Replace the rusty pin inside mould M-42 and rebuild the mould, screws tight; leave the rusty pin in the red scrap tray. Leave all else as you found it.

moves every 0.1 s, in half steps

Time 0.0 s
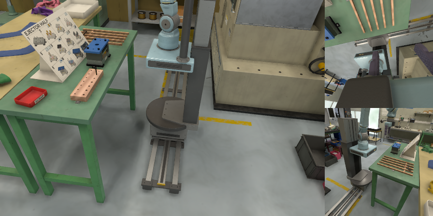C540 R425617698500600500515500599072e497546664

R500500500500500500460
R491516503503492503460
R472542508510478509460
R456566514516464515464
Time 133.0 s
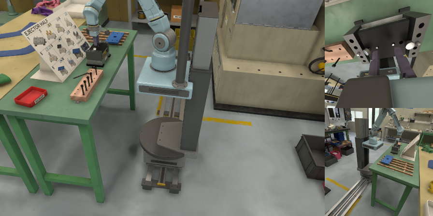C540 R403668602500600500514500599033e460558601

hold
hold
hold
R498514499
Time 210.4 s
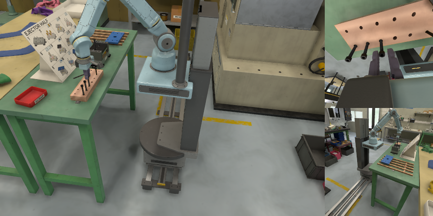C540 R408677518500600500514500599018e446567560

hold
R500500500
R500500500500500500489
hold
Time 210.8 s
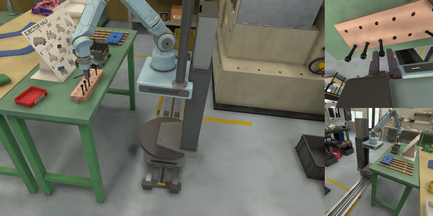C540 R408677518500600500514500599013e446567561

hold
hold
hold
hold
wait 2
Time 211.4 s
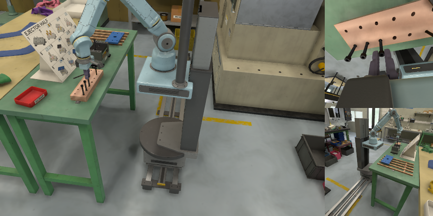C540 R408677518500600500514500599012e446567561

R500478500
R500454500
R500436500
R500428500
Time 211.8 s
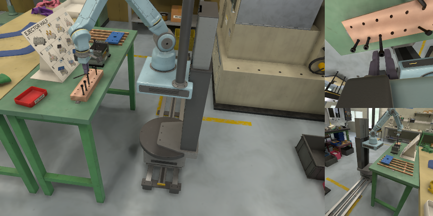C540 R407667518500600500514500599012e450563563

R500416500
R501406502
R502410521e543470530
R502420542
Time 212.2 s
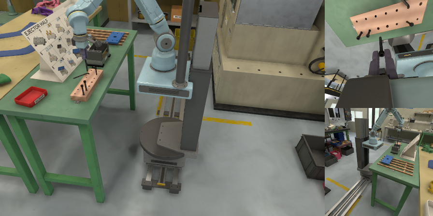C540 R408647521500600500514500599012e460556568

R504450570
R505482589
R506498600
R505502602
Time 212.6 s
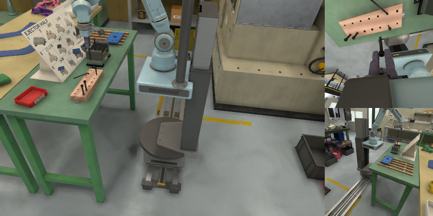C540 R409643541500600500514500599012e469551576

R506502600
R505502602
R507500602
R507500602
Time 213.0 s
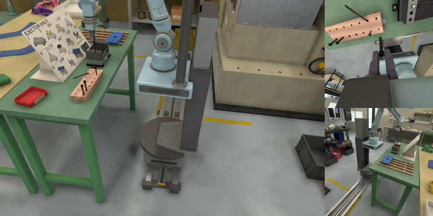C540 R410643563500600500514500599012e476548582

R505502602
R505502602
R506502600
R506502600
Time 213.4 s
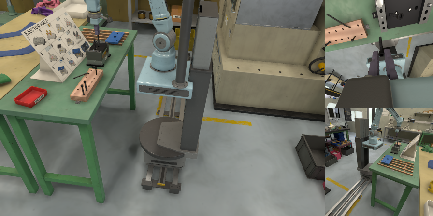C540 R412643586500600500514500599012e480548587

R499504600
R492506602
R482514595
R474520586
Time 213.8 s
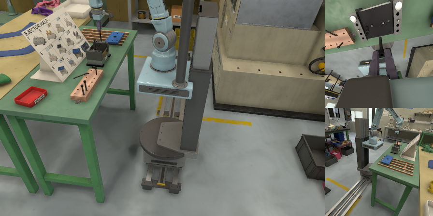C540 R409646607500600500514500599012e478549594

R471530562e462522543
R471532535
R480522513
R493508502
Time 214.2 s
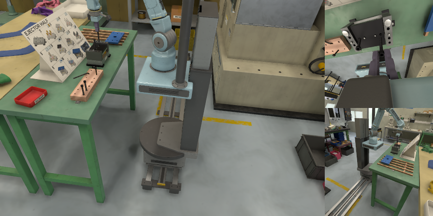C540 R404651614500600500514500599012e470553601

hold
hold
R500508500
R499518502502502499500
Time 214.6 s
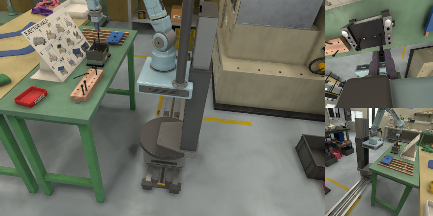C540 R404652614500600500514500599012e470553601

R499520502
R500516500
R500510500
hold
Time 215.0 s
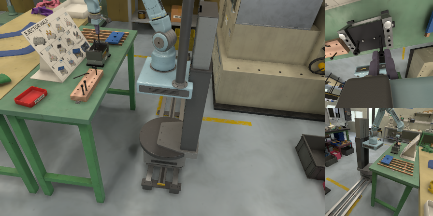C540 R404655614500600501515499599012e468554602

hold
hold
R500502500
R500506500
R500510500
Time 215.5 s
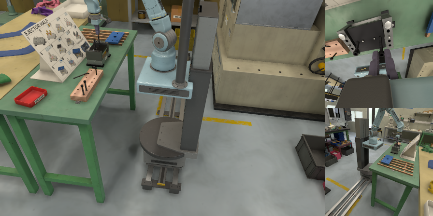C540 R404656614500600501515499599012e468554602

R500512500
R500512500
R500510500
R500510500
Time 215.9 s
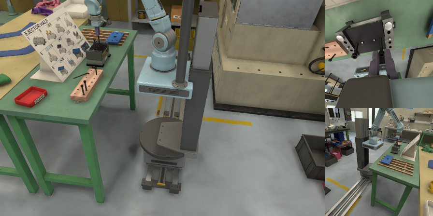C540 R404658614500600501514499599012e466555603

R500510500
hold
hold
hold
